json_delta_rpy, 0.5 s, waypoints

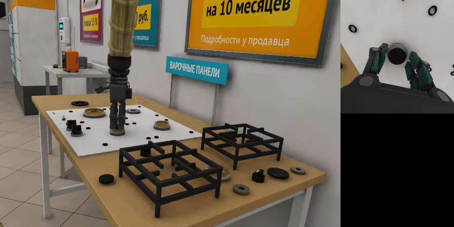R 531 -404 52, 0 0 -100, 77 64 0, 56. Base. Camera -173 -1102 344, 81 53 -24, 56 -82 7

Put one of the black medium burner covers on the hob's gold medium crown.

{"arm": {"position": {"x": -1.1, "y": 0.8, "z": 98.6}, "rotation": {"roll": -0.4, "pitch": 0.0, "yaw": -0.1}}}
